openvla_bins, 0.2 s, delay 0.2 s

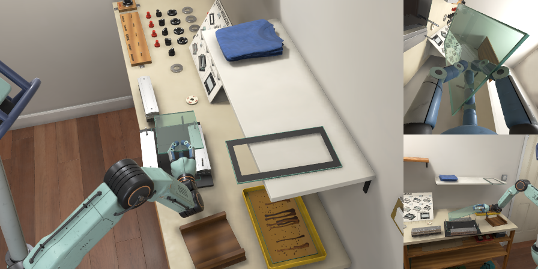R -76 37 1728, -15 -74 66, -2 -66 -75, 8, tips 0 -14 149, 10 2 147, -11 2 147. Base. Camera 1491, -3 -68 -73

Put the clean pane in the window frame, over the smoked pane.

128 130 129 128 128 128 0 128 128 128 128 128 128 128 128 128 128 128 128
